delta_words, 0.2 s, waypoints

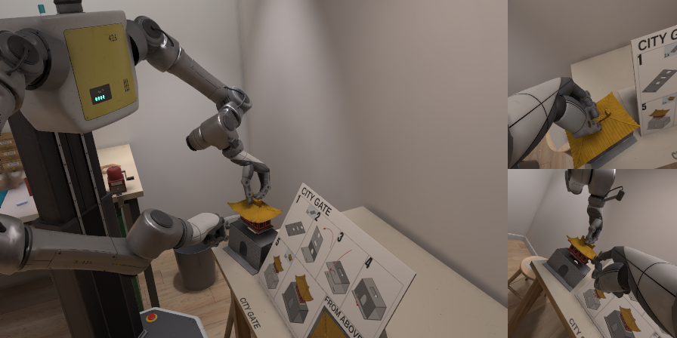R -132 556 809, 23 93 30, 57 -38 73, 0, tips 27 85 102, 31 118 132, 5 43 70, -11 40 63. L -30 537 1020, -5 93 -36, -87 -22 -44, 3, tips 16 -34 136, 24 -53 127, 7 -54 123, -11 -72 131. Base. Camera 722, -3 40 92, 100 7 0

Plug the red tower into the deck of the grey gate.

R right 1t500500499i500500500m500499500r500500500 L right 1 down 10 tipaway 0 close 3t505475491i498509495m498509494r500501500 B500500500
